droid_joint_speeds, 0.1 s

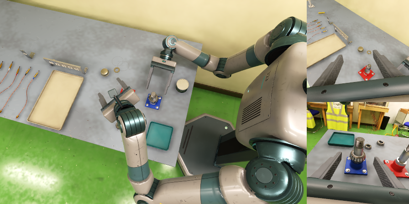R joints 11 12 -2 103 81 -96 114, 498 -68 79, -3 92 -38, 100 3 -2, 92. L joints 41 25 -26 128 -137 90 29, 643 87 306, 64 -50 -58, -51 -85 17, 86. Torso joints 765. Camera 370 320 1000, 12 -32 -94, -94 -34 0

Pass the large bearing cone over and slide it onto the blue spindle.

[0.31, 0.45, -0.23, 0.37, 0.20, -0.03, 0.65, 0.21, 0.01, 0.00, 0.00, 0.00, 0.00, 0.01, 0.00, 0.33, -0.002]
